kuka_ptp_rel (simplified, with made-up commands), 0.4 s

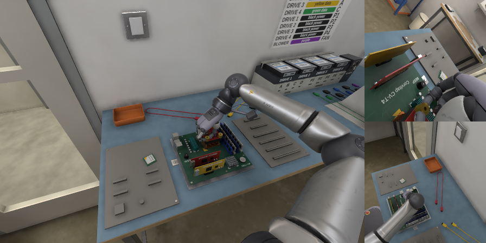R joints 144 81 41 97 133 85 105, 405 -301 58, -1 -1 -100, 5 100 -1, 3, tips 15 27 90, 15 50 92, 6 37 56, -9 34 50. Torso joints 653. Base. Head -30 42. Camera 123 -44 477, 64 -37 -67, -50 -87 0

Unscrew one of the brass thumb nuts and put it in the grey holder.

PTP_REL {A1 -10.11, A2 -16.60, A3 2.39, A4 -8.61, A5 0.94, A6 19.17, A7 -43.97}
GRIP(0.0)
SET_middle({middle_x 0.0, middle_y 0.6, middle_z -3.1})
SET_ring({ring_x 0.0, ring_y 1.4, ring_z -2.5})
